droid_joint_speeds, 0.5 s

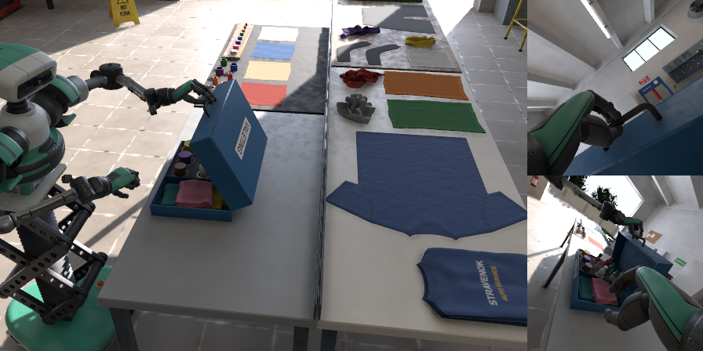R joints 80 79 -76 130 119 -30 -37, 416 -94 1011, 17 43 -88, 34 82 47, 30, tips 15 24 124, 24 69 125, 6 69 125, -10 40 66, -21 39 59. L joints 74 74 -66 123 -18 -48 96, 616 264 1165, 91 1 -41, -41 -1 -91, 0, tips 16 -40 123, 24 -52 125, 7 -49 124, -10 -43 56, -22 -42 51. Torso joints 240. Base. Camera 1016 -1335 2002, -10 81 -58, 99 13 0

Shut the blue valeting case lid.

[0.00, 0.00, 0.00, 0.00, 0.00, 0.00, 0.00, 0.69, 0.000, 0.000, 0.000, 0.000, 0.000, 0.000, 0.000, 0.000, 0.000, 0.000, 0.000, 0.000, 0.000, 0.000, 0.000, -0.38, 0.25, -0.08, 0.31, -0.86, -0.32, 0.59, 1.00, 0.000, 0.000, 0.000, 0.000, 0.000, 0.000, 0.000, 0.000, 0.000, 0.000, 0.000, 0.000, 0.000, 0.000, 0.000, 0.000, 0.000, 0.000, 0.000]
